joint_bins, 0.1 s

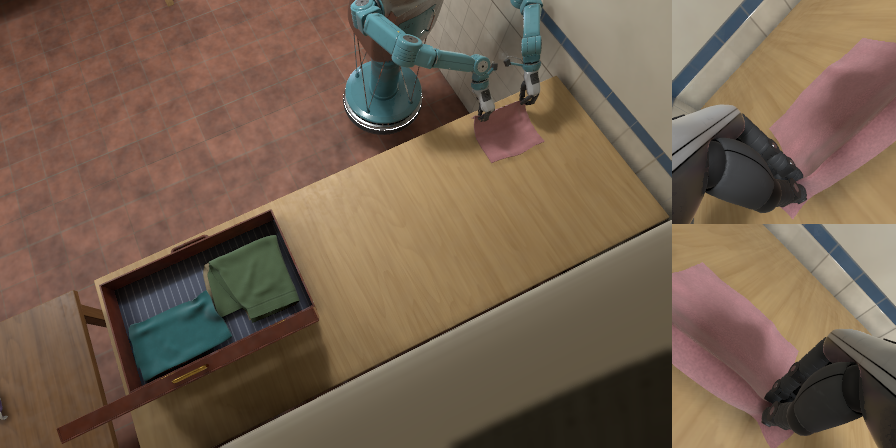R joints 122 8 -115 74 -107 66 -95, 682 -45 72, 2 -1 -100, 98 -21 2, 0, tips 15 37 126, 22 52 126, 6 50 125. L joints 104 27 -85 71 66 -62 37, 722 140 72, 1 -1 -100, -98 21 -1, 0, tips 15 -36 126, 21 -51 126, 6 -51 126. Torso joints 160. Base. Camera 1229 -1040 1602, -30 15 -94, 55 84 -4

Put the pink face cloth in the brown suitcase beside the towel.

132 128 131 125 132 130 121 0 128 128 128 128 128 128 128 128 128 132 126 131 124 131 124 125 0 128 128 128 128 128 128 128 128 128 128 128 128 128
